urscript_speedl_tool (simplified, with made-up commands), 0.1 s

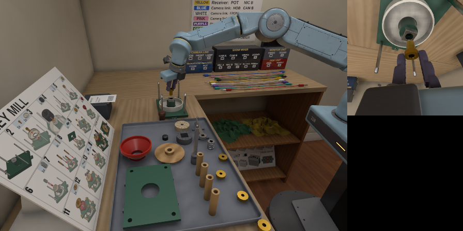R -2 339 844, -18 97 18, -71 0 -70, 23. Camera 451, 0 50 86, 100 0 0

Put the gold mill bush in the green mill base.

speedl(in_tool([-0.004, 0.002, 0.011, 0.00, 0.00, 0.00]), a=5)
rq_move(183)
